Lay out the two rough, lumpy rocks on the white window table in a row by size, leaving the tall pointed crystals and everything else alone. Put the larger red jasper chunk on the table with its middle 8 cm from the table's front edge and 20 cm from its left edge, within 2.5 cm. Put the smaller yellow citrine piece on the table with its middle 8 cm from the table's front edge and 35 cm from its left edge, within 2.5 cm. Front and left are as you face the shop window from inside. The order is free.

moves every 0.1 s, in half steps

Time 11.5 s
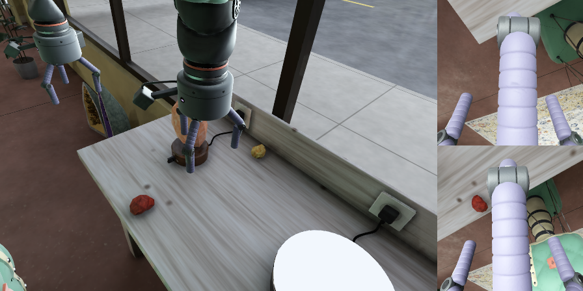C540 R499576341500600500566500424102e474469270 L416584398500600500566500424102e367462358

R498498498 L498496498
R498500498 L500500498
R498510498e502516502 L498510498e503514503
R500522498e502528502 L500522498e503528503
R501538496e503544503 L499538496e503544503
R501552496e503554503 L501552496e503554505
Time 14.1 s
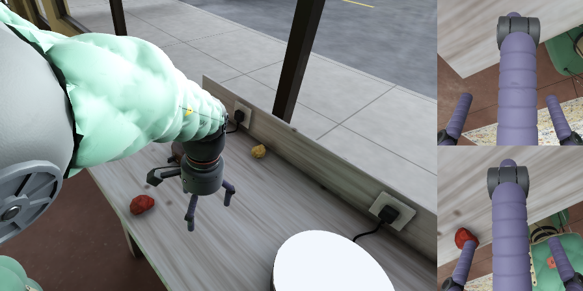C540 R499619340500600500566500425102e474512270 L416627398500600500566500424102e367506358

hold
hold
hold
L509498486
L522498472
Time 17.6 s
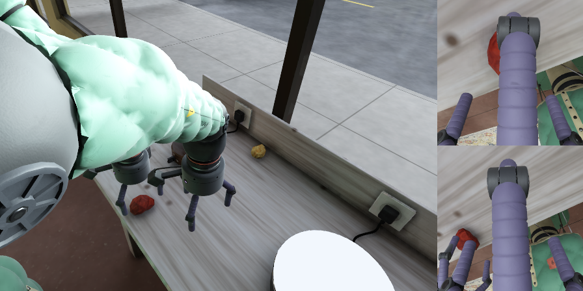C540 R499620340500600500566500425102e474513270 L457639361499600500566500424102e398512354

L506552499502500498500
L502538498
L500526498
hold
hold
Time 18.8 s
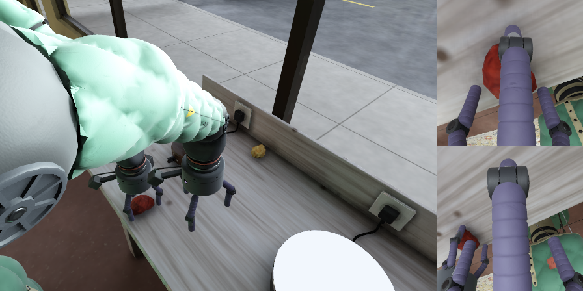C540 R499620340500600500566500425102e474512270 L458646361500600500566500424070e403517356

L498496500500500500460
L498498500500500500460
L500498500500500500490
L500498500500500500490
L500498500500500500490
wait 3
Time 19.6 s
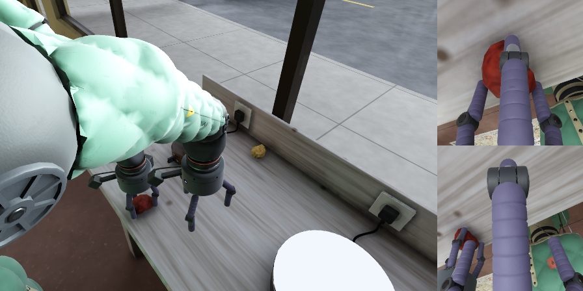C540 R499620340500600500566500425102e474513270 L458646361500600500565500424059e403517356

hold
L498484498
L498468502
L491442512
L482428525
L479434532
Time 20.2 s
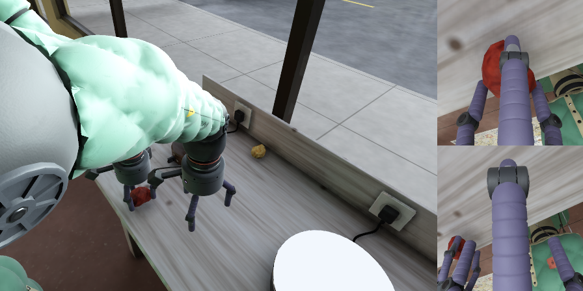C540 R499620340500600500566500425102e474512270 L456639363500600500565500424059e399514355

L477452532
L485472523
hold
hold
R498496498
hold
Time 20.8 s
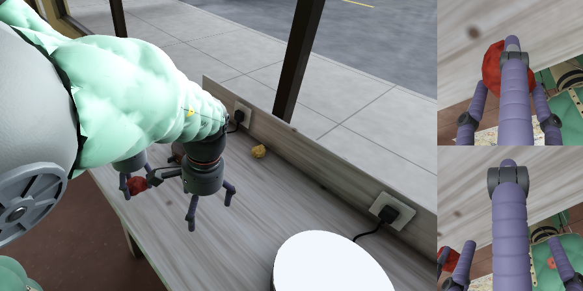C540 R499620340500600500566500425102e474512270 L454635367500600500565500424059e394511355

hold
L492496510
L482496527
L465496556
L450498579
L440502597
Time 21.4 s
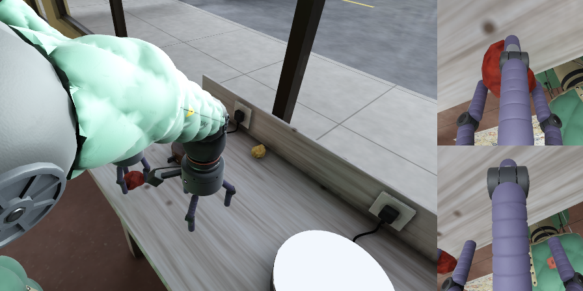C540 R499620340500600500566500425102e474512270 L450635374500600500565500424059e390511357

L437512603
L441524594
L451538575
L467546550
L479546530
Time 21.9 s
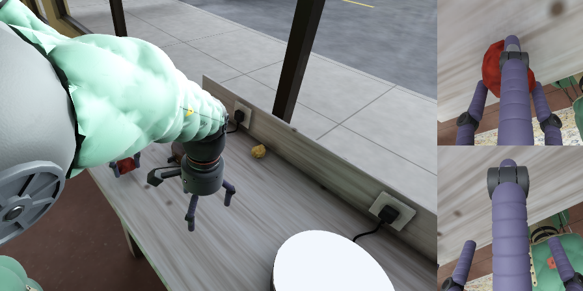C540 R499620340500600500566500425102e474512270 L440640391500600500566500424059e385515365

L489540512
L495528503
L500514500
hold
L500498498500500498500
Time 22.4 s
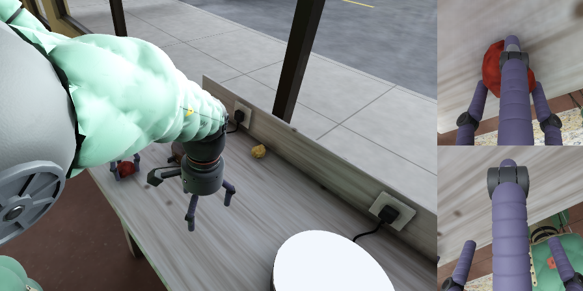C540 R499620340500600500566500425102e474512270 L438646393500600500565500424059e387519368

hold
hold
hold
L498500498500500500540
L498500498500500500540
L498500498500500500540
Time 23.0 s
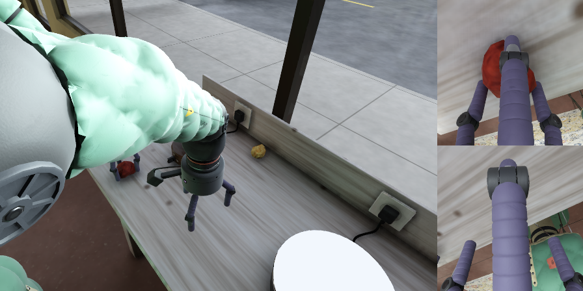C540 R499620340500600500566500425102e474512270 L438646393501600500565500424060e386519368

L498500498500500500540
L500498498500500500538
hold
hold
hold
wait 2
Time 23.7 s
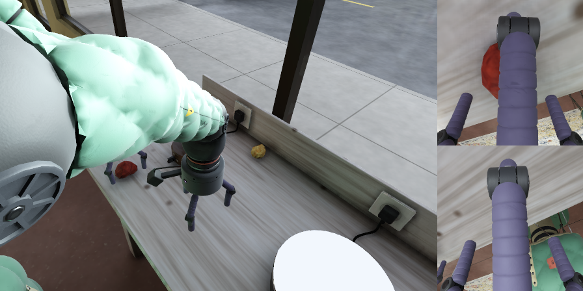C540 R499620340500600500566500425102e474512270 L438647393501600500565500424102e387519368

R509498488 L498478500
R520498474 L500458498
R537498453 L513426497503496495500
R548496439 L531404490504494491500
R548496439 L566404479505490485500
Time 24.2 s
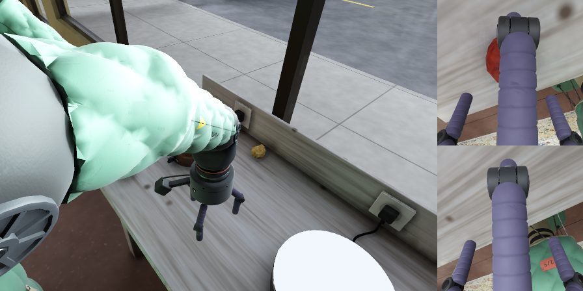C540 R505620334500600500566500425102e475512266 L441636392504600502567499426102e384514364

R539496451 L601418471506490483500
R525498469 L627440462509488479500
L641454461509488479500
R504498493 L646462458509486477500
L648468458507486477500
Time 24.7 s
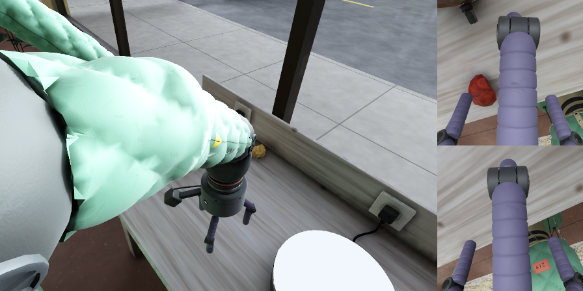C540 R509620329500600500566500425102e477511262 L466626386516598508572494431102e390511358

L650472461509486477500
L649476463509488477500
L651480471509488477500
L653482482509488477500
L654488499509488477500e590542491
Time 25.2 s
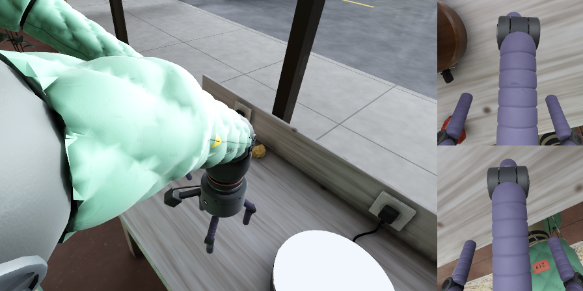C540 R509620329500600500566500425102e477511262 L495622380528595516577488437102e405515353

L652494517509486475500e593552498
L646502542509486475500
L637508565509486475500
L622516588509488477500
L606522605509488477500
